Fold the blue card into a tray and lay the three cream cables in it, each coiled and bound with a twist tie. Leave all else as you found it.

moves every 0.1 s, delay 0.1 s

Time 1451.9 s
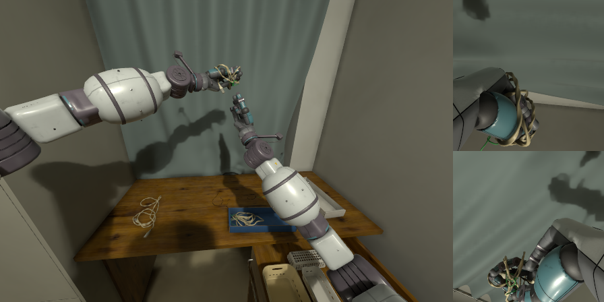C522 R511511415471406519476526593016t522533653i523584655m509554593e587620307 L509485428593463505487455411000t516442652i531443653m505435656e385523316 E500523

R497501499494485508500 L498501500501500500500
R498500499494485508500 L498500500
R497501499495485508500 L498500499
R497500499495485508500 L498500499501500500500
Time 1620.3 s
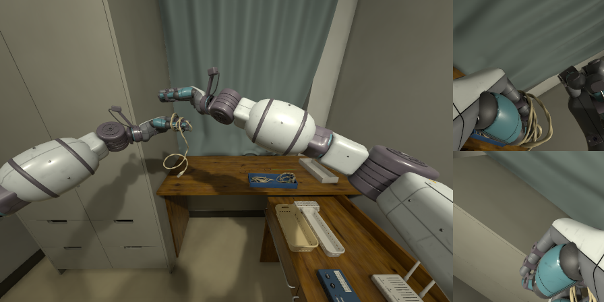C522 R443507398400501495495492600000t520552652i530566654m505564655e595548328 L457536404600500492492500400000t521446653i531434656m506444651e350572285 E500523

R554504496495496500500t501476502i500522501m499521501e551462472
R549506495496495500500t501473500i500525500m501525500e544453470
R538510496497496500500m501520499e533447472
R524513499498497499500t500490499
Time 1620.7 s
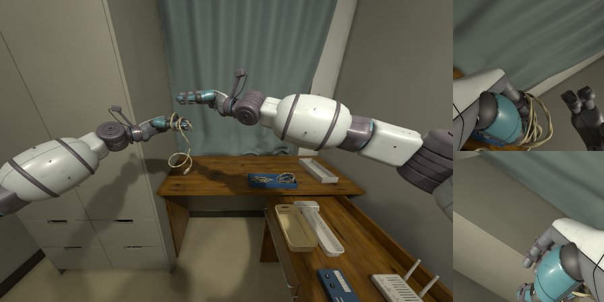C522 R463509396401499489489498599038t521529654i530588655m505586655e612536319 L457536404600500492492500400000t521446653i531434656m506444651e350572285 E500523

R515514499
R514511499499498499500
R515517498
R521520497500497499500
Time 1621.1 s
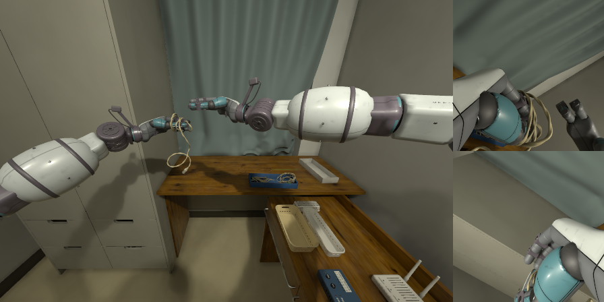C522 R471514395401499486486500599050t521522653i530593654m506593654e619515310 L457537404600500492492500400000t521446653i531434656m506444651e351572285 E500523

R526539497499495499500
R526546498500494500500
R522550499500494500500
R516551499500494499500e502513504
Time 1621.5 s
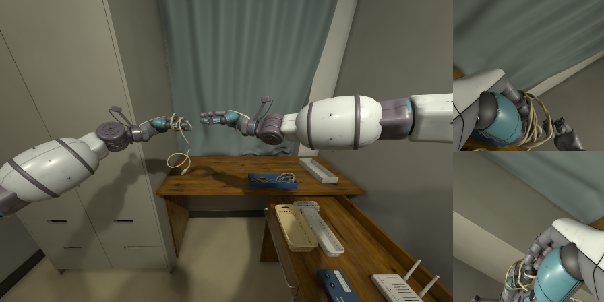C522 R481530394402499480480500598051t521522653i530593654m506594654e621510306 L457536404600500492492500400000t521446653i531434656m506444651e350572285 E500523

R511551498500495499500e498514507
R505552498500495500500
R500553498500496500500
R496555499500496500500
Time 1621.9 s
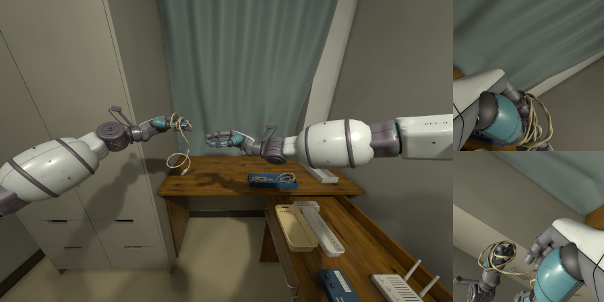C522 R485551393404500472472500596051t521522653i530593654m506594654e622518308 L457536404600500492492500400000t521446653i531434656m506444651e350572285 E500523

R494555500500496500500e490530515
R492555499500497500500e486528516
R491554499500497500500
R493539499
